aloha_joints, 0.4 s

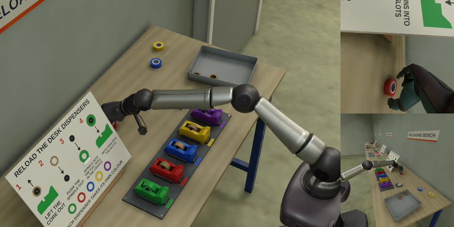R joints 2 66 39 40 -51 34 -29, 859 133 30, 43 -38 -82, 67 75 0, 39, tips 15 10 124, 15 83 125, 7 43 74, -10 40 66, -22 39 59. Torso joints 564. Base. Camera -3 1179 1440, 35 -61 -72, -87 -50 0
[0.036, 1.154, 0.680, 0.697, -0.889, 0.588, -0.510, 0.40, 0.015, 0.010, 0.124, 0.015, 0.083, 0.125, 0.007, 0.043, 0.074, -0.010, 0.040, 0.066, -0.022, 0.039, 0.059, 0.564, 0.000, 0.000, 0.000]

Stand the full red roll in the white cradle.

[0.035, 1.168, 0.662, 0.712, -0.896, 0.558, -0.491, 0.39, 0.015, 0.010, 0.124, 0.015, 0.083, 0.125, 0.006, 0.043, 0.075, -0.010, 0.040, 0.066, -0.021, 0.039, 0.059, 0.564, 0.000, 0.000, 0.000]
